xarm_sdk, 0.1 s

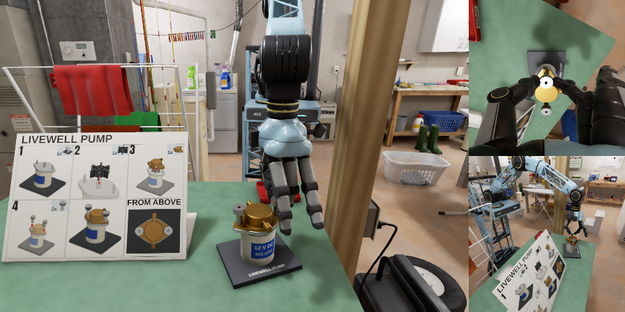R 903 68 1034, 0 0 -100, 88 47 0, 21, tips 0 -24 175, 30 105 172, 0 20 178, -30 96 176. Base. Camera 1400 73 1316, -92 -18 -36, -19 98 -1
arm.set_servo_cartesian([902.9, 68.3, 1034.4, 179.7, 0.0, 117.8])
arm.set_gripper_position(115)
arm.move_thumb(0.0, -24.0, 175.2)
arm.move_index(30.3, 104.7, 172.4)
arm.move_middle(0.0, 19.8, 178.0)
arm.move_ring(-30.3, 96.0, 176.0)
base.move(0.0, 0.0, 0.0)

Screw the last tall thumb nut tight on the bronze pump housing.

arm.set_servo_cartesian([903.1, 68.4, 1035.1, 179.7, 0.0, 94.8])
arm.set_gripper_position(33)
arm.move_thumb(0.0, -15.8, 172.4)
arm.move_index(30.3, 108.0, 170.2)
arm.move_middle(0.0, 7.1, 172.9)
arm.move_ring(-30.3, 95.2, 176.4)
base.move(-0.2, 0.0, 0.0)
